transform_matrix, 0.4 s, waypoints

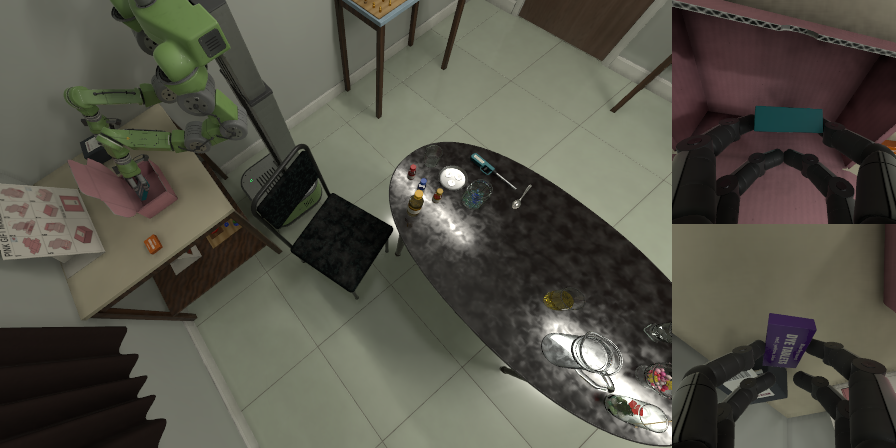R 534 -280 127, 33 -15 -93, 41 91 0, 37, tips 18 -25 146, 18 28 147, -18 17 145, -18 -17 145. L 541 8 88, 40 7 -92, -17 99 0, 51, tips 19 34 146, 18 -33 147, -18 -7 142, -18 6 142. Base. Camera 97 1104 1092, -12 -34 -93, -78 61 -13
right matrix: -0.849 0.415 0.327 0.534 0.387 0.910 -0.150 -0.280 -0.360 -0.001 -0.933 0.127; gripper: 0.037; thumb: 0.018 -0.025 0.146; index: 0.018 0.028 0.147; middle: -0.018 0.017 0.145; ring: -0.018 -0.017 0.145
left matrix: -0.903 -0.169 0.396 0.541 -0.155 0.986 0.068 0.008 -0.402 0.000 -0.916 0.088; gripper: 0.051; thumb: 0.019 0.034 0.146; index: 0.018 -0.033 0.147; middle: -0.018 -0.007 0.142; ring: -0.018 0.006 0.142
base: 0.000 0.000 0.000

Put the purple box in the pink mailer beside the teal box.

right matrix: -0.849 0.415 0.328 0.534 0.387 0.910 -0.150 -0.280 -0.360 0.000 -0.933 0.128; gripper: 0.021; thumb: 0.018 -0.018 0.145; index: 0.019 0.020 0.145; ring: -0.018 -0.018 0.145
left matrix: -0.902 -0.166 0.399 0.533 -0.153 0.986 0.065 0.008 -0.405 -0.002 -0.915 0.051; gripper: 0.036; thumb: 0.019 0.021 0.144; index: 0.019 -0.014 0.142; middle: -0.018 -0.003 0.140; ring: -0.018 0.003 0.141
